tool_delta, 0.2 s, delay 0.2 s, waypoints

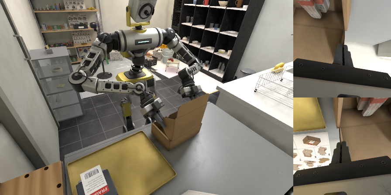R 96 501 496, 59 60 -54, 67 0 74, 2. L 290 500 629, 28 60 -75, 94 0 35, 2. Base. Camera 1451, 1 57 82, 100 -2 0

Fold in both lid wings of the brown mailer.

R515521501533480523498 L515480501466480477498 B501500500
